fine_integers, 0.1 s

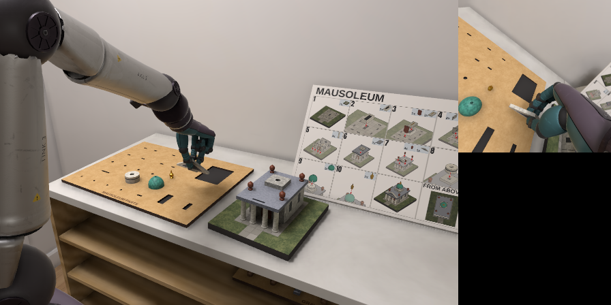R 547 35 101, 0 -1 -100, 100 -4 0, 2, tips 15 37 124, 24 54 125, 7 54 125, -10 43 56, -22 42 51. Base. Camera -121 -458 486, 79 46 -40, 50 -86 0
54736,3468,10150,22625,21739,-62,234,1539,3658,12390,2397,5383,12534,714,5402,12517,-1002,4258,5606,-2184,4175,5118,0,0,0

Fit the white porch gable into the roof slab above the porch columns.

53160,-3189,12884,22666,21630,18,23,1707,4949,11954,2219,4651,12258,609,4658,12140,-1047,4210,5654,-2122,4090,5184,-4,14,-1
